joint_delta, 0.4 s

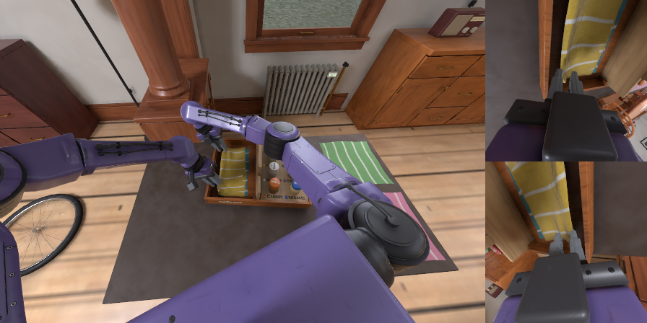R joints 78 9 96 49 -59 -137 -61, 591 -147 70, -19 -36 -92, 44 80 -40, 17. L joints 116 4 44 92 -15 -47 27, 434 -61 69, -20 -35 -92, -44 -80 40, 17. Torso joints 736. Base. Head -25 55. Camera 116 -31 641, 52 -24 -82, -42 -91 0

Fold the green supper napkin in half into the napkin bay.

R547470509466550474509500 L561532510518512431536500 B500500500 E500500
